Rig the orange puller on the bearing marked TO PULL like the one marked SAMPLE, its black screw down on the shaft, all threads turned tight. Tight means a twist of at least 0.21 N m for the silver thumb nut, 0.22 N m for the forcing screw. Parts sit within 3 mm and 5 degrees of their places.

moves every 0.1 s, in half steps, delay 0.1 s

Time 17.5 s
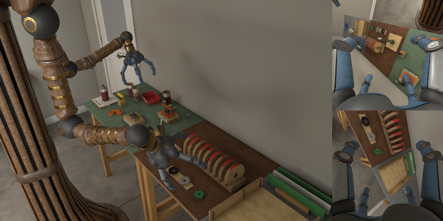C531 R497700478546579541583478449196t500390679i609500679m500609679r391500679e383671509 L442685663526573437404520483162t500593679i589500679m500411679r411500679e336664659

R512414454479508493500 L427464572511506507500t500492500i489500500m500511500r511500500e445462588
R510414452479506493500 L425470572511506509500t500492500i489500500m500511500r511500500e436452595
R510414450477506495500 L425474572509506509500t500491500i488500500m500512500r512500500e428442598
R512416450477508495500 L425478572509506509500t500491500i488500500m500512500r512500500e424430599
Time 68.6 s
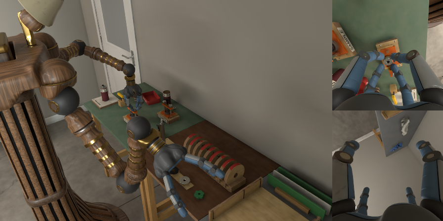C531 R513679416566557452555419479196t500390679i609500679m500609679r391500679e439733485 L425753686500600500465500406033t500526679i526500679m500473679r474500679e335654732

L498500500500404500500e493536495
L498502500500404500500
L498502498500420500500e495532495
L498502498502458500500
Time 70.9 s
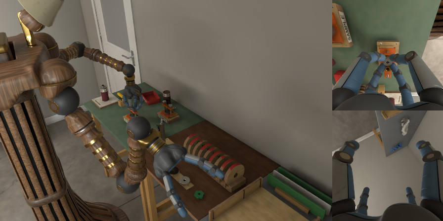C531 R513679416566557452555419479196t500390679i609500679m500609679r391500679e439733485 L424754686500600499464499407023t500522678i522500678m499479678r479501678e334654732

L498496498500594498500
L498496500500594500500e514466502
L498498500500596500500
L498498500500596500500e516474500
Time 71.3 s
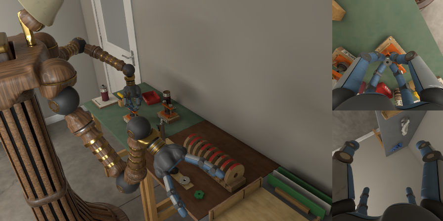C531 R513679416566557452555419479196t500390679i609500679m500609679r391500679e439733485 L424754686500600499416500446023t500521678i522500678m500479678r479500678e336649732

L498496500500594498500
L498496498500594498500e516474498
L498498498502594500500
L498498500502596500500e518476498
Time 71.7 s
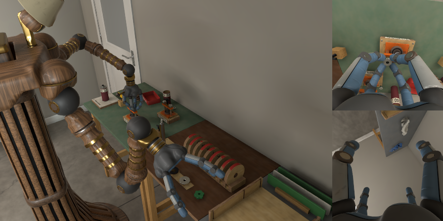C531 R513679416566557452555419479196t500390679i609500679m500609679r391500679e440733485 L424754686500600499403501526023t500521678i522500678m500479678r479500678e340642732

L498496500500596500500i490502495m502510495
L498498500500594500500e514474498
L498498500500594500500
L498496500500596500500
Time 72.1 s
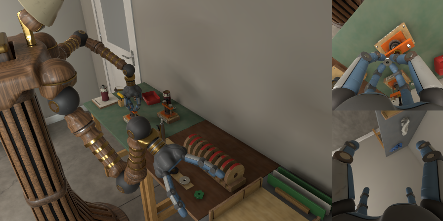C531 R513679416566557452555419479196t500390679i609500679m500609679r391500679e439733485 L424754686500600500439500579023t500521678i522500678m500479678r479500678e342638731

L498496500500596498500e512480496
L498498500500594498500
L498498500502594500500e516482496
L498498500502594500500
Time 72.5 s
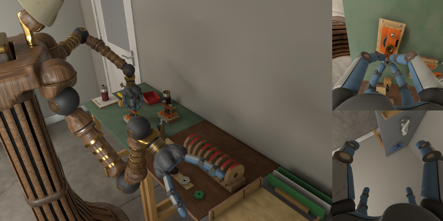C531 R513679416566557452555419479196t500390679i609500679m500609679r391500679e440733485 L425754686500600499508501600023t500521678i522500678m500479678r479500678e344633731

L498498500500594500500e514482496
L496498501500596500500
L496498501500596498500e508484497
L498498500500594498500
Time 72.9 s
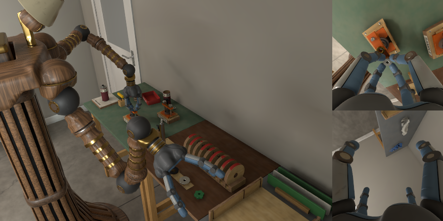C531 R513679415566557452555419479196t500390679i609500679m500609679r391500679e440733485 L424754686500600500573500569023t500521678i522500678m500479678r479500678e346629730

L498498500500594500500
L498498500500596500500e512484496
L498498500500576498500
L498498500500538500500
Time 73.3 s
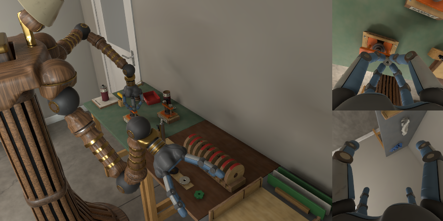C531 R513679416566557452555419479196t500390679i609500679m500609679r391500679e440733485 L424754686500600499600500502023t500521678i522500678m500479678r479500678e348626729

L498496500500510500500
hold
hold
hold
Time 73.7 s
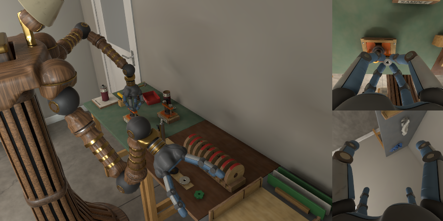C531 R513679416566557452555419479196t500390679i609500679m500609679r391500679e439733485 L424754686500600499599500485023t500521678i522500678m500479678r479500678e348625729

L498496500t500495498i492501496m500508496r508500496
L498494500500494500500t500498499i497500498m500503498r503500498
L498494500500460500500t500501500i501500500m500499500r499500500e481536509
L498494498500424500500i501500500m500499500r499500500
L496494501500410500500t500502500i502500500m500499500r498500500
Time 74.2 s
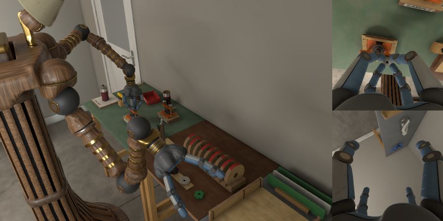C531 R513680416566557452555419479196t500390679i609500679m500609679r391500679e439733485 L424753686500600499599500516026t500523678i523500678m501477679r477500678e345630730

L496498501500410500500t500502500m500498500
L498500498500408500500
L498500498500408500500e498522500
L498500498500408500500i501500500m500499500r499500500
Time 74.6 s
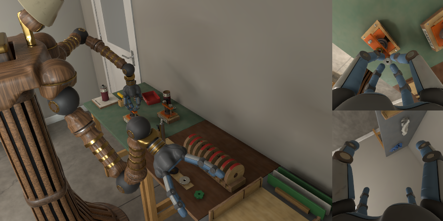C531 R513679416566557452555419479196t500390679i609500679m500609679r391500679e439733485 L424753686501600499571500570029t500524678i524500678m501475679r476500678e342635731

L498498498500408500500t500501500r498500500
L498498500500408500500i501500500m500499500e494518503
Re495498505 L498500500500408500500
L496500499498408502500
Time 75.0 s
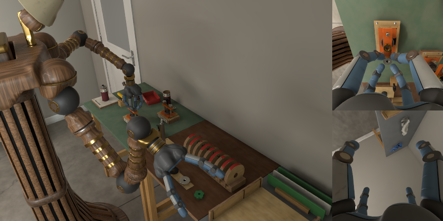C531 R513679415566557452555419479196t500390679i609500679m500609679r391500679e439732485 L425752686501600500508500600031t500525678i525500678m501475679r474500678e340639732

L498500498498408500500i501500500e492526501
L500498500500410500500
L498500500500408500500
L498498500500406500500e496528499
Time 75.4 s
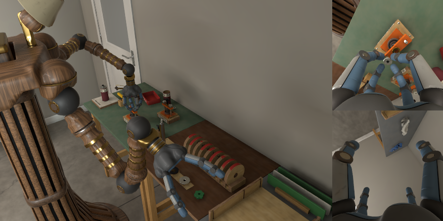C531 R513679416566557452555419479196t500390679i609500679m500609679r391500679e440733485 L424753686500600499441501581031t500525678i526500678m501474679r474500678e338644732

L498498498500406500500
L498500500500404500500e496526499
L498500500498404500500
L498498500498404500500e496530497
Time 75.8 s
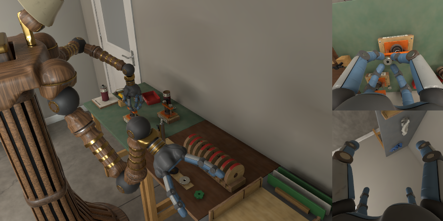C531 R513679416566557452555419479196t500390679i609500679m500609679r391500679e439733485 L424753686501600500402501519031t500525678i526500678m501474679r474500678e336650732

L498500498500404500500
L498500500500404500500
L498498500500404500500e493536495
L498498500500404500500e495532495
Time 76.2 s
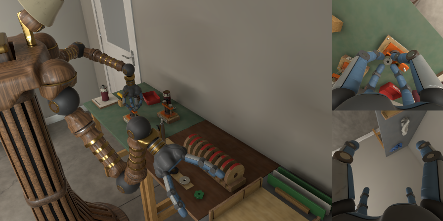C531 R513679416566557452555419479196t500390679i609500679m500609679r391500679e440733485 L424753686500600500420500440031t500525678i526500678m501474679r474500678e332659731

L498500498500404500500
L498500498500404500500e495538493
L498500500500404500500
L498498500500404500500e497538490
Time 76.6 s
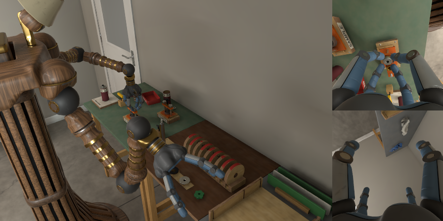C531 R513679416566557452555419479196t500390679i609500679m500609679r391500679e439733485 L424753686500600500482500402031t500525678i526500678m501474679r474500678e330668729

L498500498500404500500e495536491
L498504498500408500500
L498504500500438500500
L498500500500476500500
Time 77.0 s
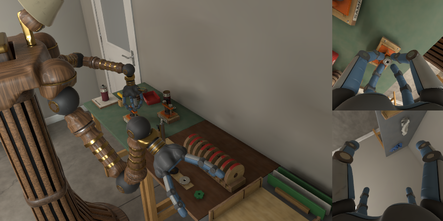C531 R513679416566557452555419479196t500390679i609500679m500609679r391500679e439733485 L424753686500600499542499409031t500525678i526500678m501474679r474500678e329675728

L498498500
hold
Lm499501500r501500500
Lt500496500i496500500m499505500r504500500e506492503
L500498500502502500500
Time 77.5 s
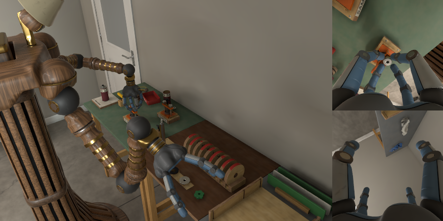C531 R513679416566557452555419479196t500390679i609500679m500609679r391500679e439733485 L424753686500600499546499411031t500525678i526500678m500474679r474500678e328677727

L500498500502504500500t500496501m500504500r504500501
L498498498500504500500t500501500i499500500m500502499r501500500
L498500498500506500500t500498498i496500498m501506497r506500497
L498500500500514500500t500494496i492500495m500511494r510500494
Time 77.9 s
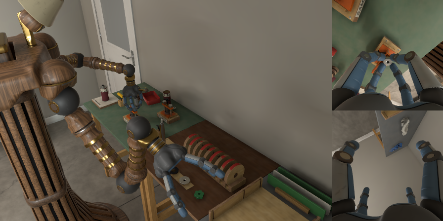C531 R513679416566557452555419479196t500390679i609500679m500609679r391500679e440733485 L424753686500600500544500410025t500522679i523500678m500477679r477500680e329675728

L498498500500542500500t500496498i494500497m500508496r507500496
L498498500500574500500e511466509
L498498498500592500500t500496498
L498498498500596500500t500495498i493500497m501509496r508499496e513458510
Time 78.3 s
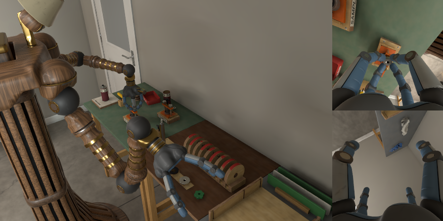C531 R513679416566557452555419479196t500390679i609500679m500609679r391500679e440733485 L424754686500600500513500401023t500522678i521500677m499479678r478500678e330671729

L498498500500594500500t500494497i492500496m501511494r510499495
L498498500500594500500e513464506
L498498500500596500500
L498498500500596500500m501510495e513460506
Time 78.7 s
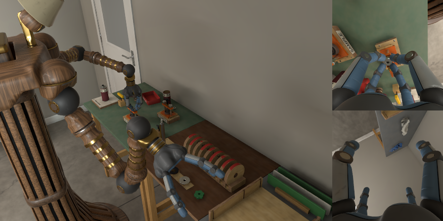C531 R513679416566557452555419479196t500390679i609500679m500609679r391500679e440733485 L424754686500600500443500418023t500521678i521500677m500479678r479500678e332662731

L498498500500594500500
L498498498500594500500
L498498500500594500500e516468502
L498498500500596500500
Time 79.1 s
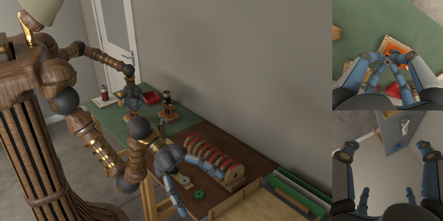C531 R513679416566557452555419479196t500390679i609500679m500609679r391500679e440733485 L424754686500600500401500487023t500521678i521501677m500479678r479500678e335653732

L498498500500596500500e520468499
L498498500500594500500
L498498500500594500500
L498498500502596500500e516470500
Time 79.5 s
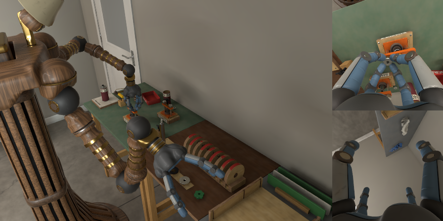C531 R513679416566557452555419479196t500390679i609500679m500609679r391500679e439733485 L424754686500600500413500549023t500521678i521501677m500479678r479500678e337647732

L498498500502596500500
L498498500500594500500
L498498500500594500500e514474498
L498498500500594500500
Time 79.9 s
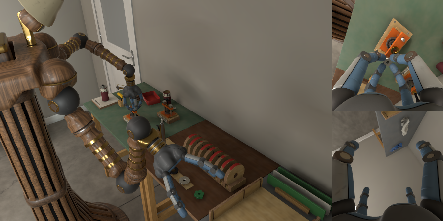C531 R513680416566557452555419479196t500390679i609500679m500609679r391500679e439733485 L424754686500600500477500597023t500521678i521501677m500479678r479500678e341640732

L498498500500594500500
L498498500500596500500e518480496
L498498500502596500500
L498498500502594500500e518478496
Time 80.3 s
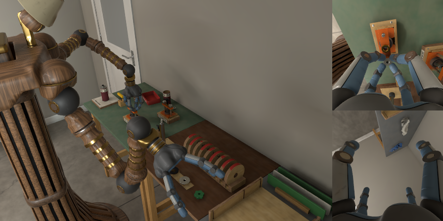C531 R513679416566557452555419479196t500390679i609500679m500609679r391500679e440733485 L424754686500600500549500587023t500521678i521500677m500479678r479500678e343635731

L498498500500594500500
L498498500500596500500
L498498500500596500500e512482496
L498498500500594500500m499511494r509498495
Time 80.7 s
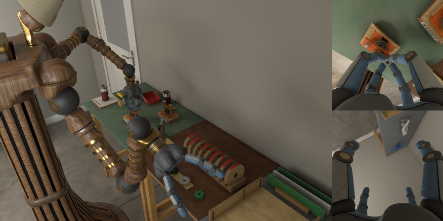C531 R513679416566557452555419479196t500390679i609500679m500609679r391500679e439733485 L424754686500600501591500541023t500521678i521500677m500479678r479500678e345632730

L498498500500582500500e512484496
L498498500500546500500
hold
Lt500496498i494500497m500508496r506499497
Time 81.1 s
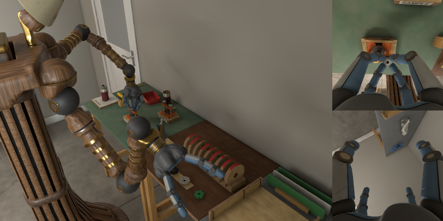C531 R513679416566557452555419479196t500390679i609500679m500609679r391500679e439733485 L424754686500600501599500485023t500521678i521500677m499479678r479500678e347628730

Lt500497499i495500498m500507497r505499498
Lt500498499i497500499m500505498r504499498
L498496498t500499500i499500500m500501500r501500500
L498494498500490500500t500501500i501500500m500500499r500500499
L498494498500454498500m500499499r499500499
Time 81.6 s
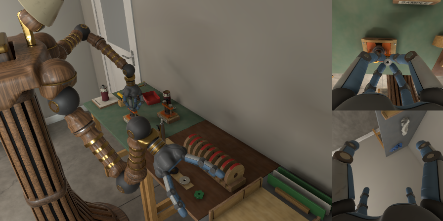C531 R513679416566557452555419479196t500390679i609500679m500609679r391500679e439733485 L424753686500600501599500488025t500522678i522500678m500477679r478500678e347628730

L498494498500420498500t500502499i501500499m500499499r499500499e492514503
L498496498498410500500
L498498500498408500500t500501500i501500500m500499500r499500501e494518503
L498500500500408500500t500501501i502500501m500498501r498500501
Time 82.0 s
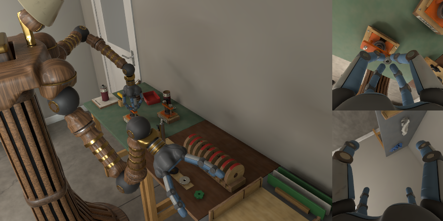C531 R513679415566557452555419479196t500390679i609500679m500609679r391500679e439733485 L424753686500600500590500543027t500524677i523500677m500477678r477500677e345631730

L498500500500408500500t500501501m500498501r498500501e494518503
L496500501500408500500t500501501i502500501m500498501
L498498500500408500500t500501500r498500500
L498500498500408500500t500501500e494518503
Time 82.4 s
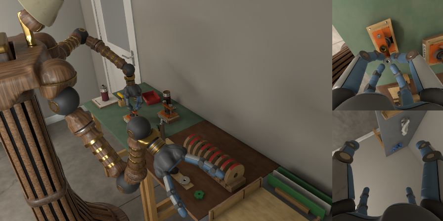C531 R513679416566557452555419479196t500390679i609500679m500609679r391500679e439733485 L424753686500600500539500592031t500525679i525500678m500475679r475500678e343635731

L498500498500408500500m500499500
L498498500500410500500
L498498500500410500500e494526501
L498500500500408500500
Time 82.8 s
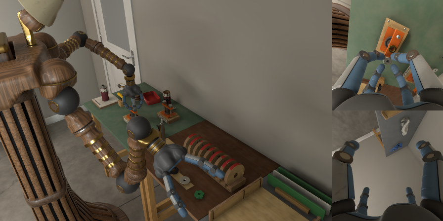C531 R513680416566557452555419479196t500390679i609500679m500609679r391500679e439733485 L424753686500600500470500595032t500526678i525500678m500474679r474500678e340640732

L498500498500406500500e496522501
L498500498500406500500
L498498500500406500500
L498498500500404500500e494530499
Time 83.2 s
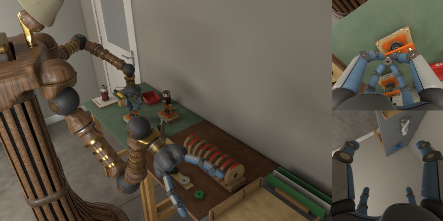C531 R513679416566557452555419479196t500390679i609500679m500609679r391500679e440733485 L424753686500600500414500551032t500526678i525500678m500474679r474500678e338645732

L498500500500404500500
L498500500500404498500e490528499
L498500498500404498500
L498498498500404500500
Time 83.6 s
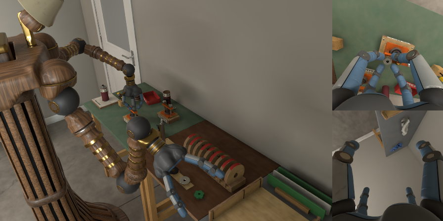C531 R513680416566557452555419479196t500390679i609500679m500609679r391500679e440733484 L424753686501600500405501470032t500526678i525500678m500474679r474500678e335653732

L498498498500404500500e492532497
L498498500500404500500
L498500500500404500500e493536495
L498502500500404500500
